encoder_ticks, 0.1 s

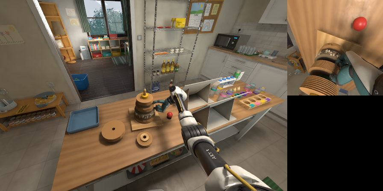R joints 45 26 55 63 -89 108, 631 -313 153, 47 87 -12, -5 -11 -99, 14, tips 15 27 124, 15 68 125, 6 44 70, -10 40 62, -21 39 56. Torso joints 389. Base. Head -20 36. Camera 82 -35 706, 75 -28 -60, -34 -94 0
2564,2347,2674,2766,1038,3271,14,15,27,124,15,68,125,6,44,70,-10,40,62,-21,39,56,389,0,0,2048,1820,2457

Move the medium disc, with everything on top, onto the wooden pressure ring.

2564,2347,2674,2766,1038,3271,0,17,44,119,17,51,120,6,43,67,-10,40,59,-20,39,54,389,0,0,2048,1820,2457
